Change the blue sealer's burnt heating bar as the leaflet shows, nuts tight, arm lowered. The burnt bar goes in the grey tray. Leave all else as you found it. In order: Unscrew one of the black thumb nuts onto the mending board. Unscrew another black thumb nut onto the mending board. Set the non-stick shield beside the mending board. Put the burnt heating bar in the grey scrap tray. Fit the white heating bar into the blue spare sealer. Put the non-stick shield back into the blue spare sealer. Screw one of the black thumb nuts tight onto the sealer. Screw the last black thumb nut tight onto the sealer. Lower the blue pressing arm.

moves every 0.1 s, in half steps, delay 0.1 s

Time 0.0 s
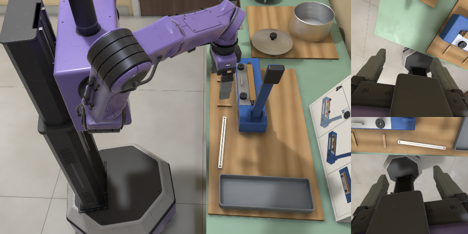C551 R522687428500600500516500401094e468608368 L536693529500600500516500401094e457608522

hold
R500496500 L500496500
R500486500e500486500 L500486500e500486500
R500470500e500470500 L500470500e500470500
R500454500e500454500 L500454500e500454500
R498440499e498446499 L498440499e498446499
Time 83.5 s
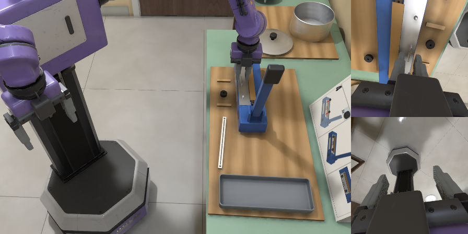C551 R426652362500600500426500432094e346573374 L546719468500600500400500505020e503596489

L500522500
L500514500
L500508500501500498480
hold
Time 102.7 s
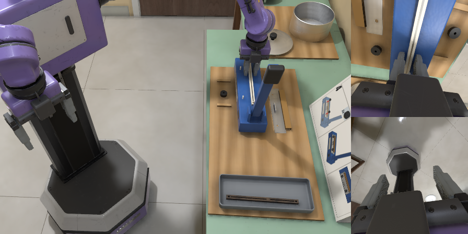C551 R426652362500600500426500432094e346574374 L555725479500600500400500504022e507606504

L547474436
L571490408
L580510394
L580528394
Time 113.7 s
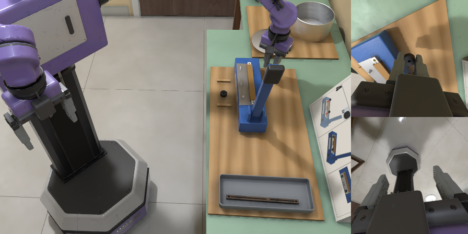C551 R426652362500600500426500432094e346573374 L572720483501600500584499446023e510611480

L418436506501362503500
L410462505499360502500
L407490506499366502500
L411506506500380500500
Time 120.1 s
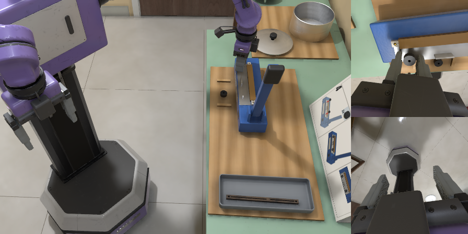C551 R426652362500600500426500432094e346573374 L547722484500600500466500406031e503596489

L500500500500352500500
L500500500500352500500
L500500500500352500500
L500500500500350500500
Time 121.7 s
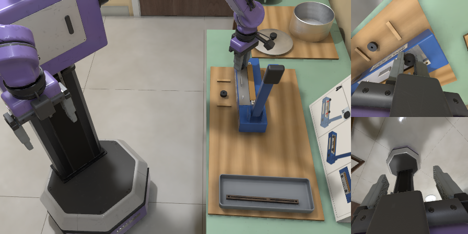C551 R426652362500600500426500432094e346573374 L547722484500600500577500563024e500602461

L500500500500638500500
L500500500500646500500
L500500500500648500500
L500500500498650499500
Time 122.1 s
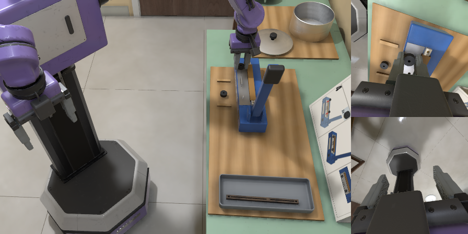C551 R426652362500600500426500432094e346573374 L547722484500600501600500494024e501599468

L500500500498650499500
L498500499498650499500
L498500499500650500500
L498500499499650502500
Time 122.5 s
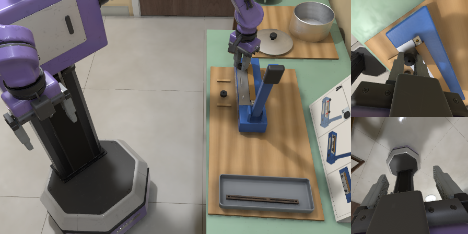C551 R426652362500600500426500432094e346573374 L547722484500600500563500422024e502597476

L498500499499650502500
L498500499499650502500
L498500499499650502500
L498500499499650502500
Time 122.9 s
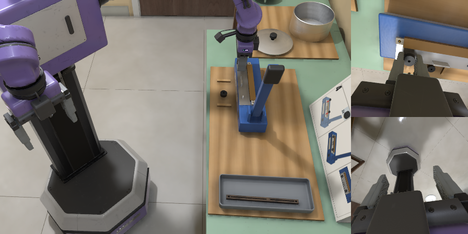C551 R426652362500600500426500432094e346573374 L547722484500600500484500401024e503596486

L497500501499650502500
L497500501500650500500
L499500502500650500500
L499500502500650500500
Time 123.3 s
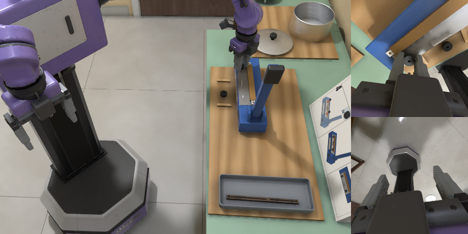C551 R426652362500600500426500432094e346573374 L547722484500600500415500447024e503597496

L499500502500650500500
L499500502500650500500
L499500502499650502500
L499500502499624502500
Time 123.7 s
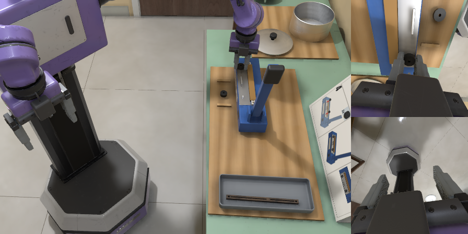C551 R426652362500600500426500432094e346573374 L547723484500600500404500528024e503599506

L500500500500580500500
hold
hold
hold
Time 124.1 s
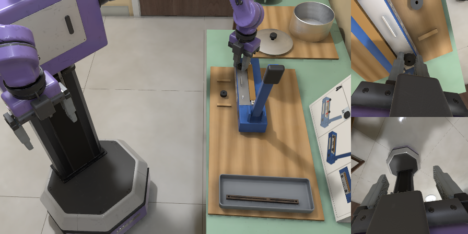C551 R426652362500600500426500432094e346573374 L547723484500600500426500567024e502603514

hold
L499500502500500500510
L499500502500500500507
L500500500500492500500
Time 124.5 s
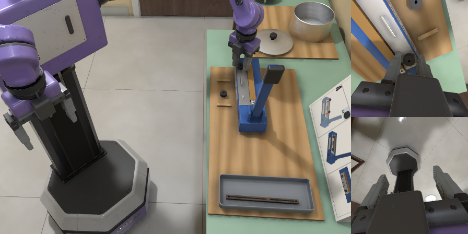C551 R426652362500600500426500432094e346573374 L547723484500600500426500567034e502603514

L500498500500452500500
L500498500500408500500
L500498500500372500500e504476444
L500500500500356500500
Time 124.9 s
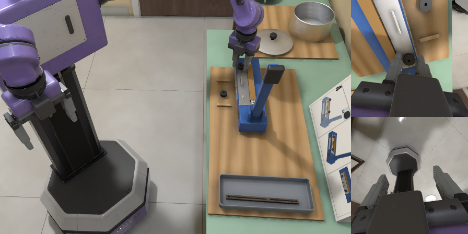C551 R426652362500600500426500432094e346573374 L547722484500600500410500543031e502601511

L500500500500352500500
L500500500500352500500
L500500500500352500500
L501498498500350500500
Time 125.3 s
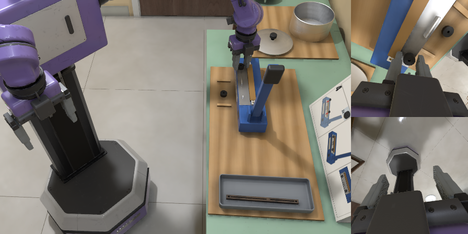C551 R426652362500600500426500432094e346573374 L547723484500600500407500463031e503598501

L500498500500350500500
L500498500500350500500
L500500500500350500500
L500500500500350500500
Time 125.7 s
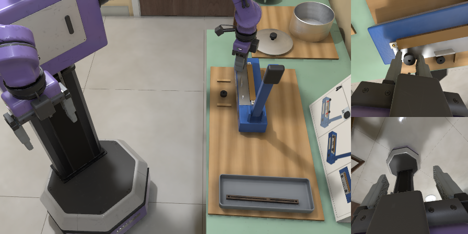C551 R426652362500600500426500432094e346573374 L547722484500600500466500406031e503596490

L500500500500350500500
L500500500500352500500
L500500500500352500500
L500500500500350500500
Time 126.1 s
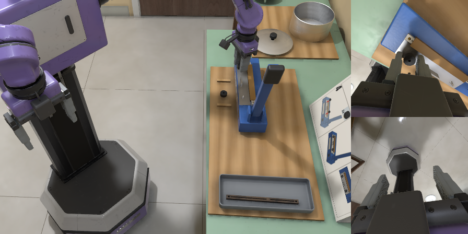C551 R426652362500600500426500432094e346573374 L547722484500600500548500412031e502596480

L501500498500350500500
L500500500500350500500
L500500500501352498500
L500498500501350498500
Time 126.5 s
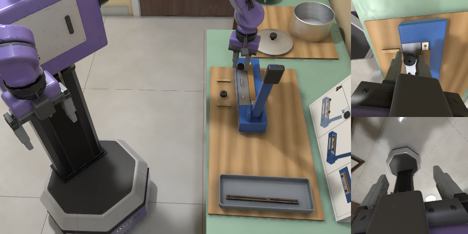C551 R426652362500600500426500432094e346573374 L547722484499600500597501477031e502598471

L500498500501350498500
L500500500500358500469
L500500500500398500500
L500500500500442500500
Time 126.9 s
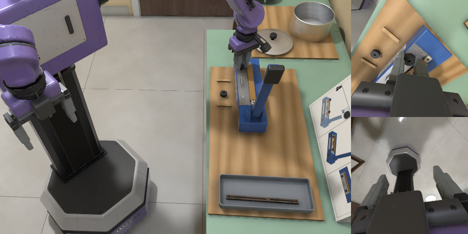C551 R426652362500600500426500432094e346573374 L547722484500600500583500555022e500601463

hold
L500500500500502500500
L500500500500546500500
L500500500500592500500
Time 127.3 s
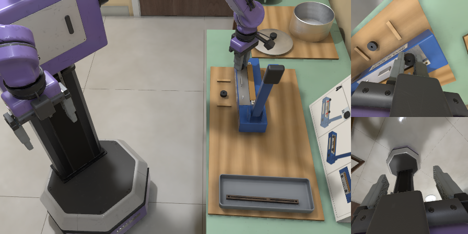C551 R426652362500600500426500432094e346573374 L547722484500600500575500566022e500602461

L500500500500626500500
L500500500500642500500
L500500500500648500500
L500500500498650499500
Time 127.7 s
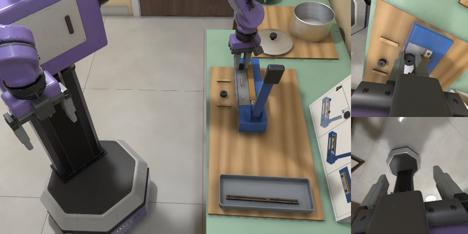C551 R426652362500600500426500432094e346573374 L547722484500600501600500505022e501599466

L500500500497650501500
L498500499497650501500
L498500499499650502500
L498500499499650502500
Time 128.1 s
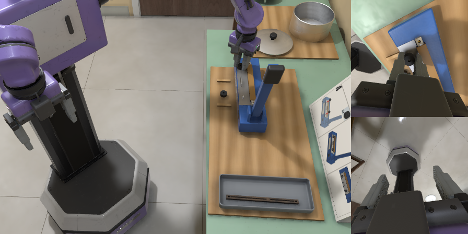C551 R426652362500600500426500432094e346573374 L547722484500600500570500429022e502597475

L498500499499650502500
L498500499499650502500
L498500499499650502500
L498500499499650502500
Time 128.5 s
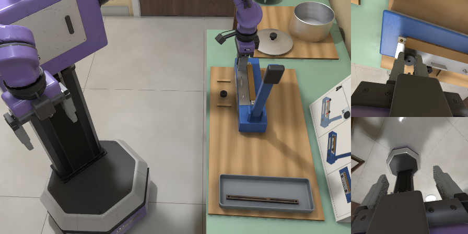C551 R426652362500600500426500432094e346573374 L547722484500600500505500400022e503596485

L497500501500650500500
L497500501500650500500
L497500501500650500500
L499500502500650500500
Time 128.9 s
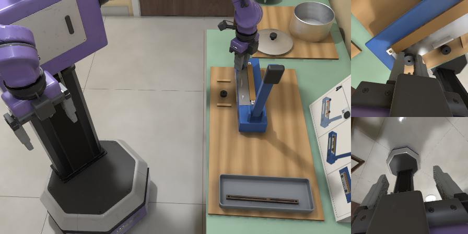C551 R426652362500600500426500432094e346573374 L547722484500600500422500438022e503596494

L499500502500650500500
L499500502500650500500
L499500502500650500500
L499500502500642500500
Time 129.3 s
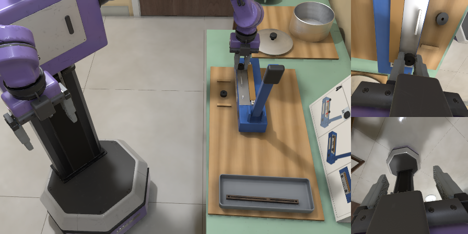C551 R426652362500600500426500432094e346573374 L547722484500600500402500517022e503599505

L499500502500602500500
L499500502500558500500
hold
hold
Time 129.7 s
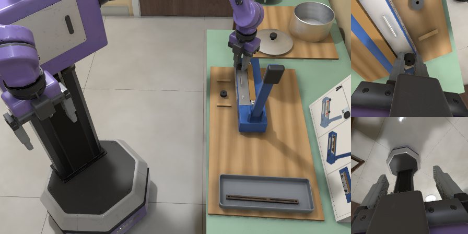C551 R426652362500600500426500432094e346573374 L547722484500600500425500566022e502602513

hold
hold
L501500503500498500510
L501500503500498500509
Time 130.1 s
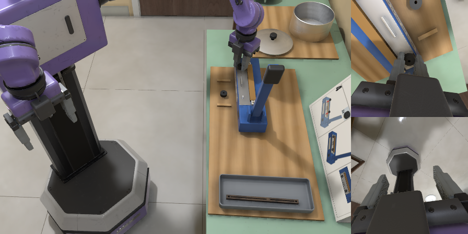C551 R426652362500600500426500432094e346573374 L547722484500600500426500568025e502603514

L500500500
hold
L499500497500474500500
L500500500500430500500
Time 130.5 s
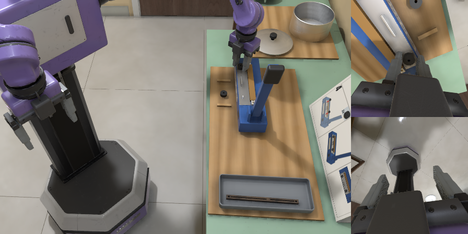C551 R426652362500600500426500432094e346573374 L547722485500600500426500567031e502603514

L500500500500388500500
L500500500500364500500
L500498500500354500500
L500498500500352500500
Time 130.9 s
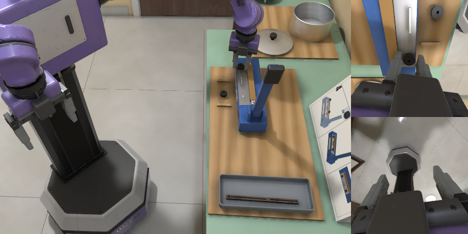C551 R426652362500600500426500432094e346573374 L547723484500600500401500514031e503599507

L500498500500350500500
L500500500500350500500
L500500500500350500500
L500500500500350500500
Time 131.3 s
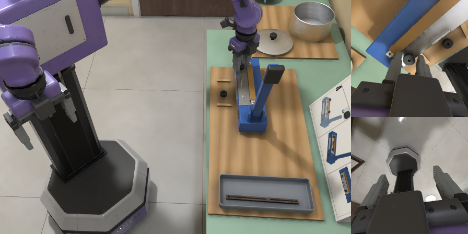C551 R426652362500600500426500432094e346573374 L547722484500600500424500435031e503596495

L500500500500350500500
L501500498500350500500
L500500500500352500500
L500500500500352500500
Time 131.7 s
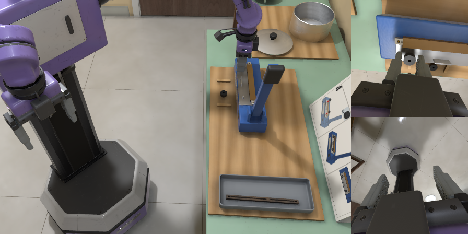C551 R426652362500600500426500432094e346573374 L547722484500600501497501400031e503596485

L500500500498352499500
L500498500500350500500
L500498500500350500500
L500500500500350500500
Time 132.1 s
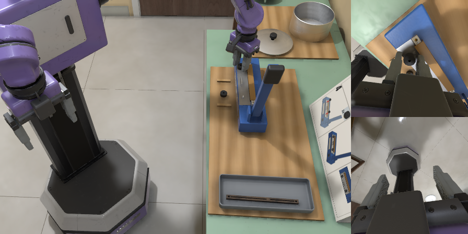C551 R426652362500600500426500432094e346573374 L547722484500600500572500431031e502597476

L501500498501350498500
L501500498501350498500
L500500500500350500500
L500500500500350500500
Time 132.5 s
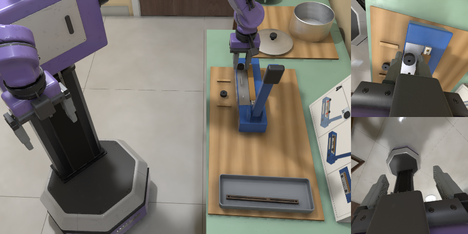C551 R426652362500600500426500432094e346573374 L547722484500600500600500508031e501599467

L500500500500376500469
L500500500500420500500
hold
hold
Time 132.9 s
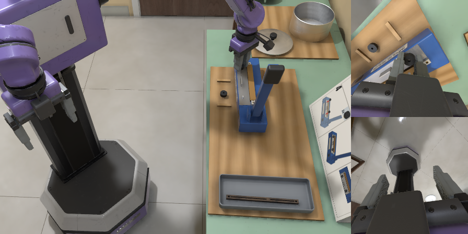C551 R426652362500600500426500432094e346573374 L547722484500600500575500566023e500602461

L500498500500522500500
L500498500500570500500
L500500500500612500500
L500500500500638500500
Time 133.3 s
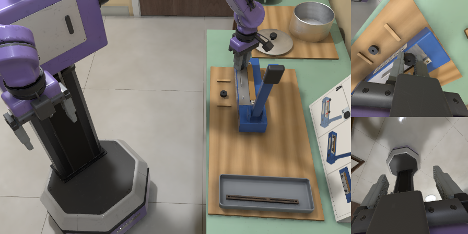C551 R426652362500600500426500432094e346573374 L547722484500600500585500552023e500602462

L500500500498646499500
L500500500498650499500
L500500500498650499500
L500500500498650499500
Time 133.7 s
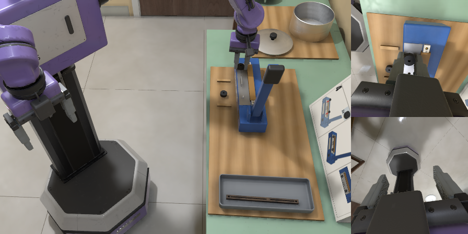C551 R426652362500600500426500432094e346573374 L547722484500600501596500474023e501599469

L500500500499650502500
L500500500499650502500
L500500500499650502500
L500500500499650502500
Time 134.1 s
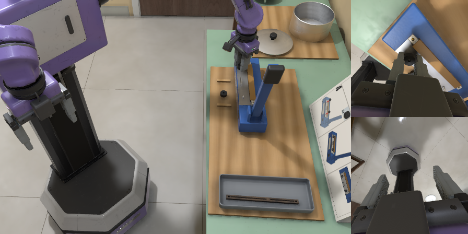C551 R426652362500600500426500432094e346573374 L547722484500600500545500411023e502597478

L500500500500650500500
L500498500500650500500
L500498500498650499500
L500500500500650500500
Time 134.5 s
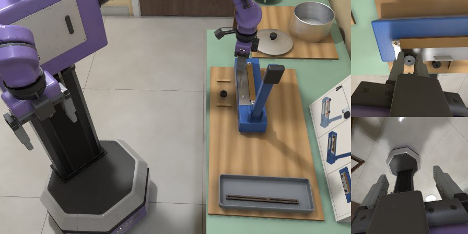C551 R426652362500600500426500432094e346573374 L547723484500600500463501407023e503596487

L500500500500650500500
L500498500499650502500
L500498500499650502500
L499498502499650502500
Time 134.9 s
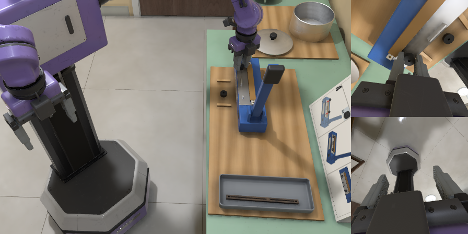C551 R426652362500600500426500432094e346573374 L547723484500600500406500466023e503597497

L499498502499650502500
L499498502499648502500
L500498500500624500500
L500498500500580500500
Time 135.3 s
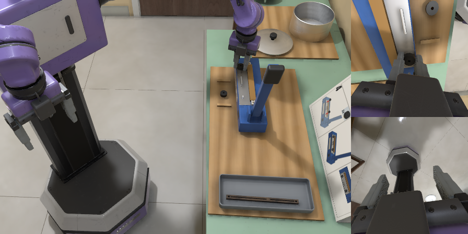C551 R426652362500600500426500432094e346573374 L547723484500600500411500547023e503600508

hold
hold
hold
hold
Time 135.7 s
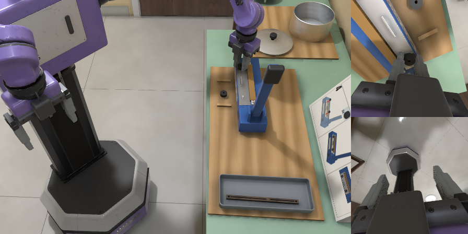C551 R426652362500600500426500432094e346573374 L547723484500600500426500567023e502602513

L500498500500500500510
L500498500500500500507
hold
hold
L500500500500492500500
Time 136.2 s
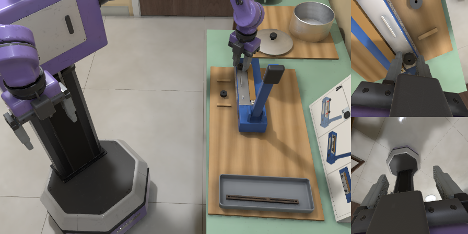C551 R426652362500600500426500432094e346573374 L547722484500600500426500567030e502602513

L500500500500452500500
L500500500500408500500
L498500499500372500500
L498500499500358500500e502478439
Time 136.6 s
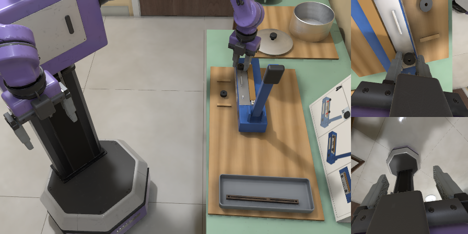C551 R426652362500600500426500432094e346573374 L547722484500600500414500551030e503601510

L500500500500352500500
L499500502500350500500
L499500502500350500500
L500500500500350500500
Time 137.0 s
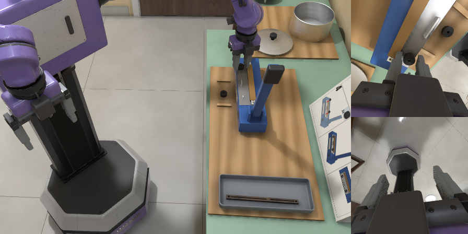C551 R426652362500600500426500432094e346573374 L547722484500600500407500462030e503598500

L500500500500350500500
L500498500500350500500
L500498500500352500500
L500500500500352500500
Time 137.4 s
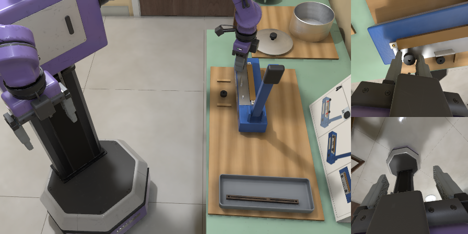C551 R426652362500600500426500432094e346573374 L547722484500600500457500410030e503596489

L500500500500352500500
L501500498500350500500
L500500500500350500500
L500498500500350500500
